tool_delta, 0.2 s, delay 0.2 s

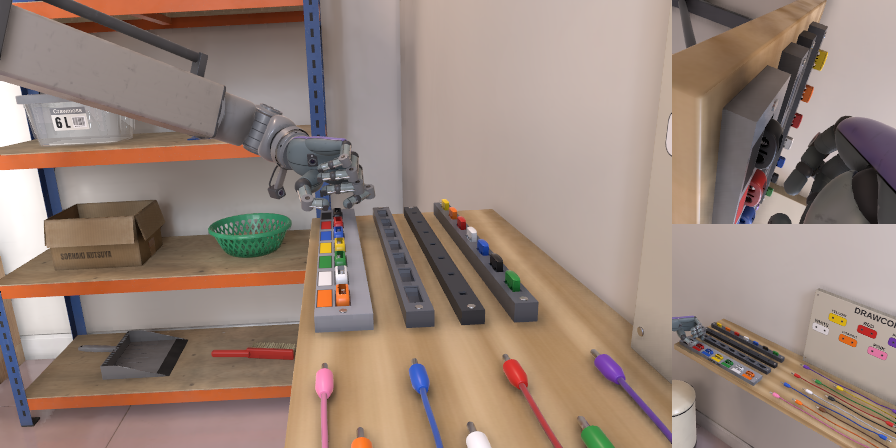R -8 170 671, 1 38 -93, 100 0 1, 3, tips 18 31 104, 18 64 104, 7 36 87, -9 31 78, -19 32 70. Base. Camera 212, -1 28 96, 100 5 0

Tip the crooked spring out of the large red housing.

R513499506500500500499t500500500i500500500m500500500r500500499l500500501 B500500500
